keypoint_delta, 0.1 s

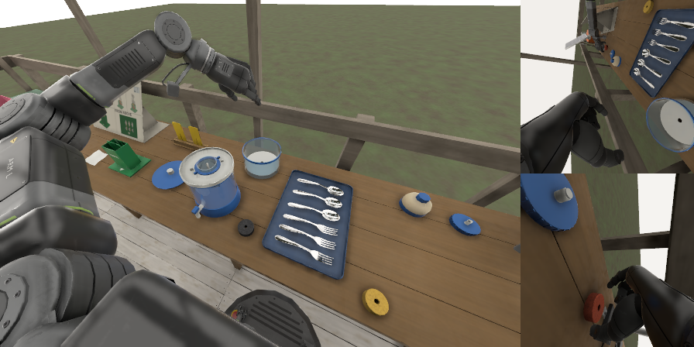R 827 533 184, 62 77 -16, 26 0 97, 48, tips 16 4 124, 15 90 125, 6 44 74, -10 40 66, -21 39 60. L -50 243 517, 27 80 54, -90 0 44, 45, tips 15 -6 125, 15 -87 126, 6 -44 74, -10 -41 65, -22 -39 60. Base. Head 24 45. Camera 575, -2 75 67, 100 3 0

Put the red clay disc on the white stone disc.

R503503499499501496501501505t500500500i500500500m500500500r500501500l500500500 L500500500t500500500i500500500m500500500r500500499l500500500 B500500500
